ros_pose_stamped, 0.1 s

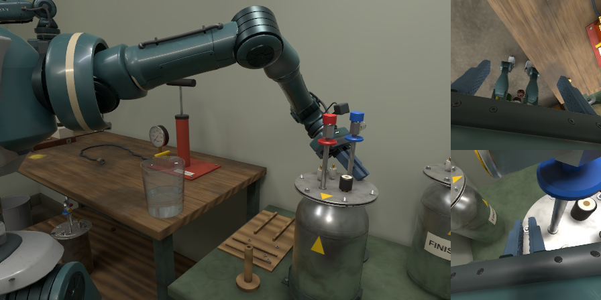R 45 -788 981, -66 -43 -61, -55 83 2, 10. L 484 27 1175, 0 0 -100, 0 -100 0, 110. Base. Camera -553 -408 1231, 95 -11 -29, -11 -99 0
right_pose: {position: {x: 0.0452, y: -0.7884, z: 0.9811}, orientation: {x: 0.264, y: -0.858, z: 0.120, w: 0.424}}
right_gripper: {position: 0.0104}
left_pose: {position: {x: 0.4836, y: 0.0271, z: 1.1750}, orientation: {x: 1.000, y: 0.000, z: 0.000, w: 0.000}}
left_gripper: {position: 0.1100}
base: {forward: 0.0000, left: 0.0000, turn_left: 0.000}

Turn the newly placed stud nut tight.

right_pose: {position: {x: 0.0458, y: -0.7895, z: 0.9800}, orientation: {x: 0.207, y: -0.874, z: 0.091, w: 0.431}}
right_gripper: {position: 0.0000}
left_pose: {position: {x: 0.4838, y: 0.0268, z: 1.1750}, orientation: {x: 1.000, y: 0.000, z: 0.000, w: 0.000}}
base: {forward: 0.0001, left: 0.0001, turn_left: 0.000}
